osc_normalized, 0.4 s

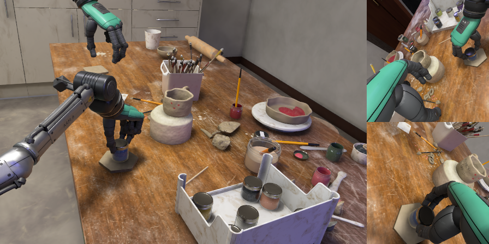R 528 -32 55, 1 0 -100, 71 71 1, 36, tips 16 20 125, 24 70 125, 6 72 126, -10 43 56, -22 42 51. L 532 163 215, 1 -1 -100, -71 70 -1, 57, tips 15 -11 124, 24 -83 125, 6 -83 125, -10 -40 66, -22 -39 60. Camera 378 -706 506, 37 79 -49, 92 -38 9

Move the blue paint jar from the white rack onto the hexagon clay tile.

[0.000, 0.000, 0.000, 0.000, 0.000, 0.000, 0.11, 0.000, -0.039, 0.002, -0.003, 0.026, 0.002, 0.000, 0.026, 0.002, 0.000, 0.000, 0.000, 0.000, 0.000, 0.000, 0.000, 0.000, 0.000, 0.000, 0.000, 0.000, -0.19, 0.000, 0.000, 0.000, 0.000, 0.000, 0.000, 0.000, 0.000, 0.000, 0.000, 0.000, 0.000, 0.000, 0.000, 0.000]
